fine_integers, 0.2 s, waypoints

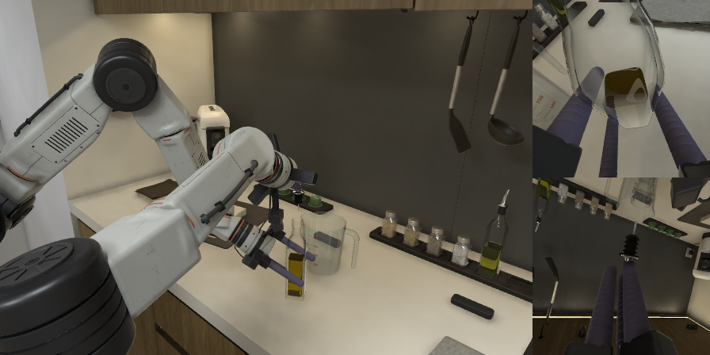R 684 332 330, 46 75 -47, -63 -9 -77, 12. L 692 339 96, 84 -17 -51, -20 -98 0, 67. Camera 614 -505 657, -1 93 -35, 100 1 0
68427,33193,33028,-17765,10458,-257,1192,69238,33859,9567,26353,-2651,14974,6658

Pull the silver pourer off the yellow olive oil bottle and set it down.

68939,32540,34091,-18448,9939,-726,0,69162,33849,9689,26339,-2641,14983,5689
